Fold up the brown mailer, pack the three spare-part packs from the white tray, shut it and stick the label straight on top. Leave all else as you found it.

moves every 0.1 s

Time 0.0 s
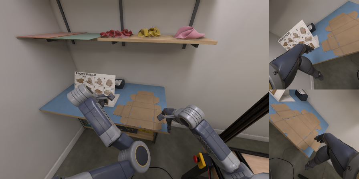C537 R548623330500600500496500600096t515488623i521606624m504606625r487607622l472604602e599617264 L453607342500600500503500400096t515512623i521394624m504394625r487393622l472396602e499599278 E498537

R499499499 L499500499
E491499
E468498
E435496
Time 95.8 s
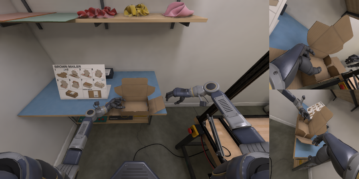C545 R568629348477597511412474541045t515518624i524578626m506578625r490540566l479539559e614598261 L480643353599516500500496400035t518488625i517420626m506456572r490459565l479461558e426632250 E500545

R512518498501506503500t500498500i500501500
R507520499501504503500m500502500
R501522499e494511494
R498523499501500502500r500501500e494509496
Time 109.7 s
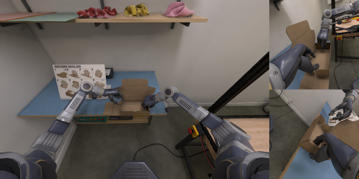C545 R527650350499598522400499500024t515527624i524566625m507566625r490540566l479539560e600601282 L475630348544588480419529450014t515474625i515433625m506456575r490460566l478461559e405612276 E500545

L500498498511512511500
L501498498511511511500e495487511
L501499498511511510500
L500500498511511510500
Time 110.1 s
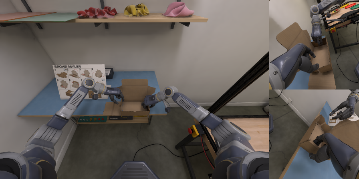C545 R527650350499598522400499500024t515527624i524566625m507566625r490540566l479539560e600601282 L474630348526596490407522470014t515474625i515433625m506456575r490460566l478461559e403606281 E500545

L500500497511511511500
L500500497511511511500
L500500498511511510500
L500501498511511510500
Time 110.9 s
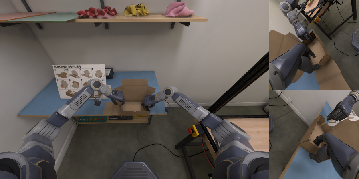C545 R527650350499598522400499500024t515527624i524566625m507566625r490540566l479539560e600601282 L473637347500599514400500500014t515474625i515433625m506456575r490460566l478461559e402602284 E500545

hold
L500500499500500500500
Rr500500502
L500504499
L499512499
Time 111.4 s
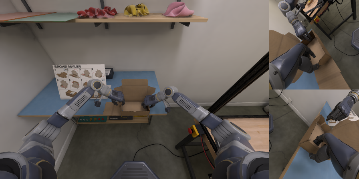C545 R527650350499598522400499500024t515527624i524566625m507566625r490540566l479539560e600601282 L473638347500599514400500500014t515474625i515433625m506456575r490460566l478461559e402603284 E500545

L498519499
L497521499
L497521499
Rr499501502 L498520499
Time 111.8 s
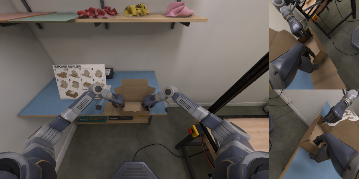C545 R527650350499598522400500500024t515527624i524566625m507566625r490540566l479539560e600601282 L472646347501599514400500500014t515474625i515433625m506456575r490460566l478461559e403607281 E500545

L498515498
L499507499
hold
Lm500500501
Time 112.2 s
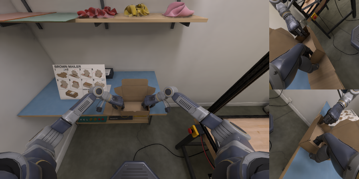C545 R527650350499598522400500500024t515527624i524566625m507566625r489540565l478539560e600601282 L471650347501599514400500500014t515474625i515433625m506456573r490460566l478461559e404608279 E500545

Rr501500503
Rt500505500i500496500m500495500r501500501 Lt500494500i500504500
hold
Rt500505500i500495500m500495500 Lt500494500
Rt500504500i500495500m500495500 Lt500495500i500504500
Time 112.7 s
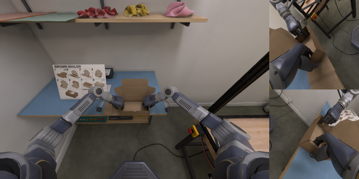C545 R527650350499598522400500500014t515532624i524561625m507561625r490540565l479539560e600601282 L471650347500599514400500500006t515467625i516436625m506457573r490460566l478461559e404608279 E500545

Rt500504500i500495500m500495500 Lt500495500
Rt500504500i500495500m500495500 Lt500495500i500504501
Rt499500500i500495500m500495500 Lt500495499i500504500
Rt500499500m500499500 Lt500495500i501505500
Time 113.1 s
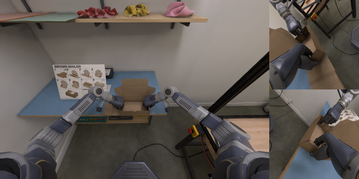C545 R527650350500598522400500500007t515534625i524556626m507556626r490540565l479539560e600601282 L471650347500599514400500500000t515461624i516441626m506457573r490460566l478461559e404608279 E500545

Rt501517494i498493497m499493496r499500500l500501499 Lt500495500i501507500
Rt504533485i497487494m498486492r500501498l501500497
Rt506543475i496481490m498481488r500500497l501500497 Lt500492497i501508497
Rt506542476r500500497l501501497 Lt502476489i504524488m500500499r500499498l501500498
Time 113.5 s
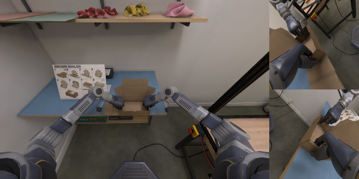C545 R527650350500598521400500499003t514537624i520555625m506555624r490541562l479539557e600601282 L471650347500599514400500500000t515459625i516444626m506457573r490460566l478461559e404608279 E500545

Ri497481490r500500497l501501497 Lt505463478i508536476m500500497r500500497
Ri500480490m499481489 Lt506460475i509539473m500500497r500500497l501500497
Rr500501497l500500498 Li509540473m500500497r500500497
Ri496481491l500500498 Lm500500497r500500497l500500498
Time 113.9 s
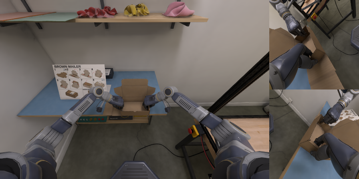C545 R527650350500598521400500500003t515537624i524555625m506555624r490541559l479540554e600601282 L472651347500599514400500500000t517456624i516445625m506456569r490460562l479461556e404608279 E500545

Lt503467481i507534479m500500497r500500497l500500498
Rr500501498l500501498 Lt502475487i506528485m500500497r500500497l500499498
Lt500480491i504522490m500500497l501499498
R500501495 L500499496t502474487i506528485m500500497r500499497l500499498
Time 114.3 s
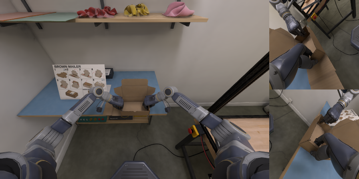C545 R527650350500598521400500500003t515537624i524555625m506555625r490542557l478541552e600601282 L472651346501599514400500500000t516457624i516445625m507456566r491460559l479460553e404608279 E500545

R499501489 L500499490500499500500t500480491i504522490m500500497l500499498
R499500488r499501499l500501499 L500498488t501477489i505525488e496501493
Lt502473487i506528485m500499498r499499499l500499499e497499498
Rt505538479i496482491m499482489 Lt503469484i507532482l500499499
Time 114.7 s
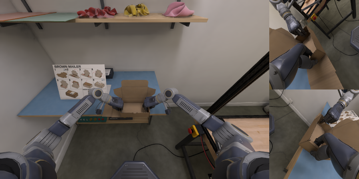C545 R526650347500598521400500500003t515537624i524555625m506555625r490543556l478542551e601602280 L472650343500599514400501499000t516457624i516445625m507455563r490459557l478459551e402609277 E500545

Rt503531485i497486493m499486492r500500499 Lt503471485i507531483r499499499
R500501499t503530486i497487494m499486493 Lt501478490i505524488m500499499r500499499l500499499
Rt501517493i497493497m500492496 L500500499t500488496i502513495
Rt500502499i500499500m502498499r500500501 Lt500499500i500501500m500501500r500500501l500501500
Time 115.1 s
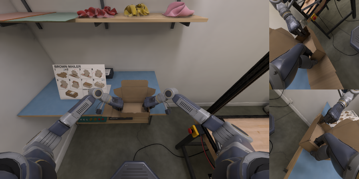C545 R526650347500598521400500500004t515536624i524555625m504555625r490543555l478542551e601602280 L472650343500599514400501499000t516458624i516445626m507454562r490458556l478457551e402609277 E500545

Rt500499500i501501500m501501500 Lt500501500i500499500m500501501r500501501l500501501
Rt500498500i501502500m501502500 Lt500502499i500498499
Rt500497500i500503500m501504500 Lt500503499i500497499
Rt500494500i500507500m501507500r500499501l500499501 Lt500509500i499493500m500500502r500500502l501500501
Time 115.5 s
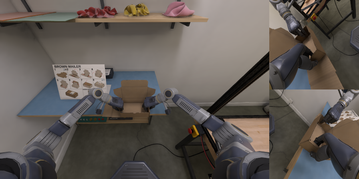C545 R526650346500598521400500500011t515533624i525559625m506559625r490543556l478542551e601602280 L472650343500599514400500499000t516461624i516441625m507455563r490459557l478458552e402609277 E500545

Rt500493500i500509500m500509500r500500503l500498504 Lt500517500i499485500r500502503l501501504
Rt500495500i500507500m500506500r500498506l500499503 Lt499523500i499479500m500501507r500501506
Ri499503500r500499504l501499505 Li500485500m500501504r500500504l500502505
Rr500499503 Lm500500506r500500502l500500503
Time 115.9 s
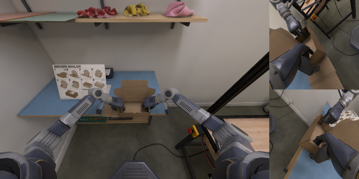C545 R526650347500598521400500500024t515527624i524566625m506566625r490541561l478540556e601602280 L472650343500599514400500499029t515483624i515421625m507456569r490460562l478460557e402609277 E500545

Rr500500504l500500503 Lt500504500m500500505r500500502l500500502
Rl500500502 Lr500500502l500500502
Rr500500505 Lm500500503r500500502
Rr500500506l501500501 Lr500500502
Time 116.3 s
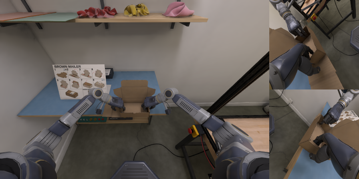C545 R526650347500598521400500500024t515527624i524566625m506566625r490541564l478540558e601602280 L472650343500599514400501499032t515486624i515421625m507456573r490460564l478460559e402609277 E500545

Rr500500506l501500501 Lm499500502r500500502l501501501
Rr500499506
Rl500499501
hold
L500493499
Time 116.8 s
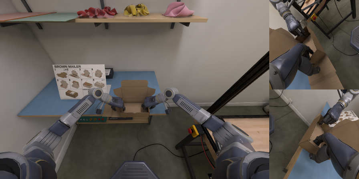C545 R526649347499598522400499500024t515527624i524566625m506566625r490539567l478539560e601602280 L471650344500599514400500499032t515486624i515421625m506457574r490460566l479461560e402609277 E500545

L500477499
Rr500501503 L500464500
L500460500m500500499e493482512
L500468500
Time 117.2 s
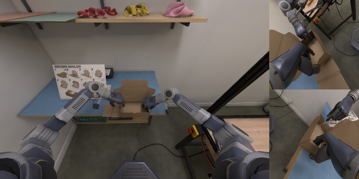C545 R526650347499598522400499500024t515527624i524566625m506566625r490539567l478539560e601602280 L472635344500599514400500499032t515486624i515421625m506456574r490460566l479461560e400604280 E500545

L500484500
Rr499502502
hold
L500500499
Rr500501502 Lt500501500i500499500m500500501
Lt500506501i501493501m500500510
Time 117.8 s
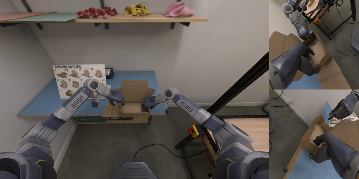C545 R527650347499598522400499500024t515527624i524566625m506566625r490540566l478539560e601602280 L472633343500599514400500499032t515486624i515420625m506457574r490460566l479461560e400602282 E500545

Lt500515501i504486501m499488532
Lt500522500i507479500m499460547
Lt500520498i506481498m500447539
Li505489498m501455518
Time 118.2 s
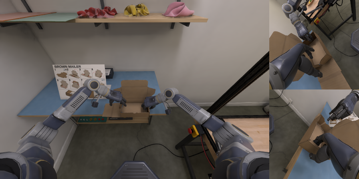C545 R527650347499598522400499500024t515527624i524566625m506566625r490540566l478539560e601602280 L472633343500599514400500499082t515507624i522398626m505422623r490460566l479461560e400602282 E500545

Lm502473502
Lm501486499
hold
R500500499t500494500i500507500m500507500 L497501498501499499500t500490501i500507501m500506500
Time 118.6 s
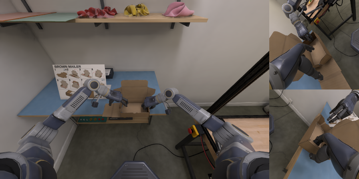C545 R527650347499598522400499500024t515527624i524566625m506566625r490540566l478539560e601602280 L472633343500599514400501499096t515512623i524395624m506394625r490460566l479461560e400602282 E500545

R500490499t500487500i500513500m500513500 L489505491505496494500t500483501i500514501m500512500
R500479500r501500501e504488507 L481509484508494488500t500485501i500514501m500512500
R499473499r500500499e505485508 L477509480509493486500t500487500i500511500m500512500
R498474498499500500500 L477509479509492486500t500493500i500511500m500512500
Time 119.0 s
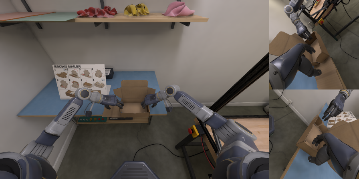C545 R527642346500598521400500500049t515515624i524579625m506578625r490541568l478539560e603598281 L465636338513596524402516492070t515494624i524410626m506408625r490460566l479461560e398613262 E500545

R493481500497500500500r500500498 L478510480509492486500t500493500i500510500m500512500
R487487501495500500500 L478511481509493486500t500494500i500504500m500505500
R484489502495500500500 L478511481508493487500t501500500e536524450
R484491501495500500500 L479511482508493487500t501490499i499505499m500505499r500499499l500500499e539519460
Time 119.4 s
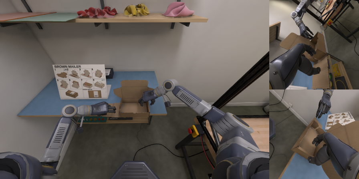C545 R522636347500599515400500500050t515514624i524579625m506579625r490541566l478539560e600594287 L456640331530587539409538485054t515487624i524418626m506418625r490460566l479461560e412627237 E500545

R486495500495500500500 L484508486506494490500t500498500i500502500m500503500r500499500l500500499
R488500500496500500500 L488505491505496494500t500490499i500506499m500506499r500500499e545515494
R489502501497500500500 L490505491504497495500t499503500i500499500m500499500r500500501l500500501e566518512
R489502501497500500500 L491507490502497494500i500499500e563513517
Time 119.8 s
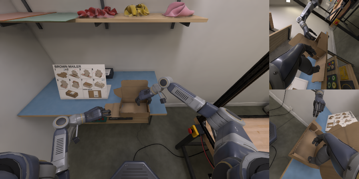C545 R516635347500600509400500499050t515514624i524579625m506579625r490541566l478539560e596592293 L450642327537578550416551482043t515481624i524423625m506423625r490460566l479461559e435634232 E500545

R485502501495500500500 L488509487503496492500
R479503501493500500500 L483511482506494489500
R481502500495500500500 L485509484505495490500
hold
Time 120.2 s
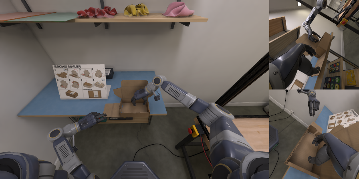C545 R508636348500600500400500499050t515514624i524579625m506579625r490541566l478539560e589592298 L444646322543568559426564481050t515485624i524421625m506420625r490460566l479461560e455635239 E500545

L499501497
R501500499 L500500498500500500500
L500500499500500500500
L500500499
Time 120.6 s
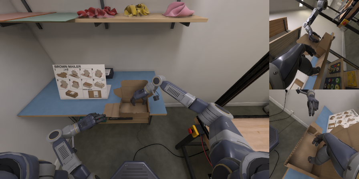C545 R508636348500600500400500499050t515514624i524579625m506579625r490541566l478539560e589592298 L444646321544568559426565481050t515486624i524421625m506420625r490460566l479461560e455635239 E500545

hold
R500506499 L499509498503499497500
R499516499e498504499 L499522496508497493500
R498523498 L499533496511496491500e505499499
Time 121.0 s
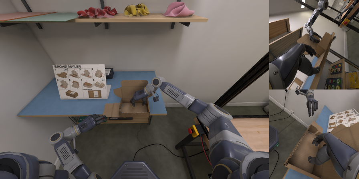C545 R508640348500600500400500499050t515514624i524579625m506579625r490541566l478539560e589593298 L444651321546562564430569483050t515486624i524421625m506420625r490460566l479461560e458635240 E500545

R497524498 L499540498510497491500e491501494
R497524498 L500542503507498492500
R497522499500500500500 L500542509503499495500
R498520499 L501531514501500498500
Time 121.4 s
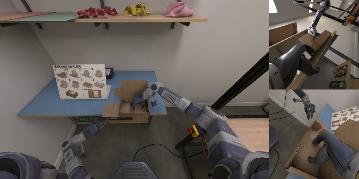C545 R507650348500600500400500499050t515514624i524579625m506579625r490541566l478539560e587597296 L444668323550549571439579489050t515486624i524421625m506420625r490460566l479461560e449636237 E500545

R499516499 L500514517e474500502
R500512499 L500503518e482499505
R501509499 L501499518e482498505
R501508499m500501501 L500492513e490499502
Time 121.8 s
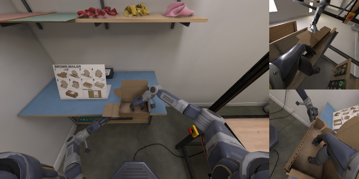C545 R506655348499600500400499500050t515514624i524579625m506579625r490541566l478539560e585600296 L444672331551549571440579489050t515486624i524421625m506420625r490460566l479461560e439635239 E500545

Rt500501501i500501501 L499481505499500502500e505501498
L500474501498501504500
Rm500502501 L502471501498502504500
L504471503497503504500
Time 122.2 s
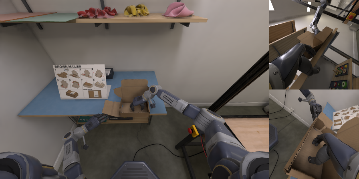C545 R506655348499600500400499500050t515514624i524578625m506578625r490541566l478539560e585600297 L444664333549552570436576488050t515486624i524421625m507421625r490460566l479461560e442636239 E500545

Rt500502500i500502500 L506472504496505505500m500499501
Rm501502501 L509473505494507505500
Rm501503501 L510473505492508504500
L510473507491510504500
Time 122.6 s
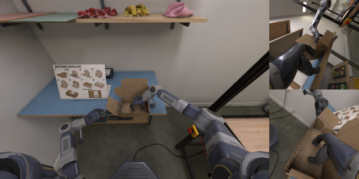C545 R506655349500600500400500500050t515514624i524579625m507578625r490541566l478539560e585600297 L447651335551562559429570489050t515486624i524421625m507421626r490460566l479461560e438635240 E500545

Rt500502500i500502500m500503501 L510474510490511504500m499498500
L510475512488511504500e454488519
Rm500503501 L509475513488512504500
Ri499502501 L507482510491509503500
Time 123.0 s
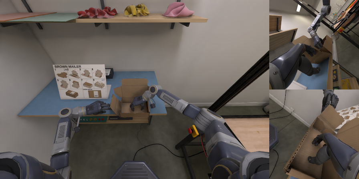C545 R506655349500600501400500500050t515514624i524579625m507579625r490541566l478539560e585600296 L452640339556574538423563491050t514486624i524421625m506421626r490460566l479461560e419630248 E500545

L504492504
Rm500504501
Ri499503500 L500499500m500499499
Li500499500m501498499
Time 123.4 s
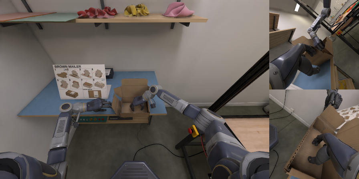C545 R506655348499600500400499499050t515514624i524579626m506580625r490541566l478539560e585600296 L453638340556576534422562491050t514486624i524421625m506421625r490460566l479461560e416629251 E500545

Rm500503501 L505496505498502501500t501505500i500495500m501493499
L513491512496504502500i500495500m501492500
L519488516495505502500m500493500
L521488515495506502500
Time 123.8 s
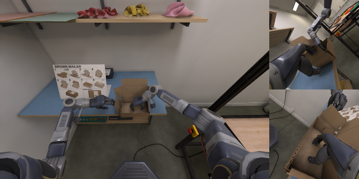C545 R506655348499600500400499499050t515514624i523579625m506580625r490541566l478539560e585600296 L458635344556578527420560492060t515490624i524416625m507414625r490460566l479461560e412625258 E500545

Ri500503500 L522492511496506500500
Rt500502500 L522497506498505497500m500499501
L523501503500503496500m500501501
L523504501m500503500
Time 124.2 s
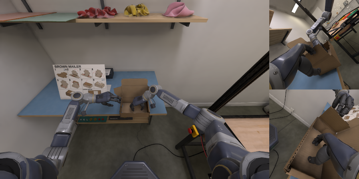C545 R506655348500600500400500499051t515514624i523580625m507579625r490541566l478539560e585600296 L467633347560578519421561496061t515491624i524418625m507413625r490460566l479461560e412623265 E500545

L522509500500501499500i500498500m500503500
Ri501502501 L521513500500502500500i500496500e505502502
Rt500503501i501501501 L516517500501501500500i501495500e504502501
L510521501503500500500
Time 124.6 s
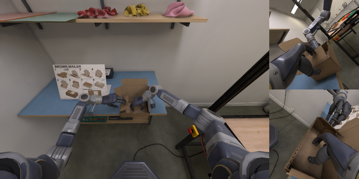C545 R506655348499600501400499500051t515514624i524580626m507580625r490541566l478539560e585600296 L476638347561577519422562498060t515491624i523416625m506415625r490460566l479461560e415624265 E500545

Rt499503500m499503501 L506521500504499503500
Rm499502501 L505518499505497510500
L504512499504497510500
L501505499502499505500
